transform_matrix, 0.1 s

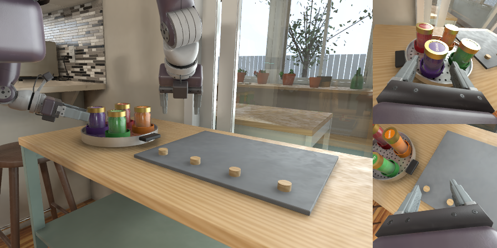R 454 -203 147, 54 34 -77, 53 -85 -1, 70. L 444 177 88, 81 -47 -34, -50 -86 1, 76. Base. Camera -83 -546 245, 83 51 -22, 52 -85 2
right matrix: 0.661 0.526 0.535 0.454 0.404 -0.851 0.337 -0.203 0.632 -0.007 -0.775 0.147; gripper: 0.070
left matrix: 0.294 -0.502 0.813 0.444 -0.165 -0.865 -0.474 0.177 0.941 0.006 -0.337 0.088; gripper: 0.076
base: 0.000 0.000 0.000

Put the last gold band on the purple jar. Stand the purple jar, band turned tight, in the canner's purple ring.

right matrix: 0.661 0.525 0.535 0.454 0.403 -0.851 0.337 -0.203 0.633 -0.007 -0.775 0.147
left matrix: 0.351 -0.568 0.744 0.425 -0.231 -0.823 -0.519 0.187 0.907 0.010 -0.420 0.108
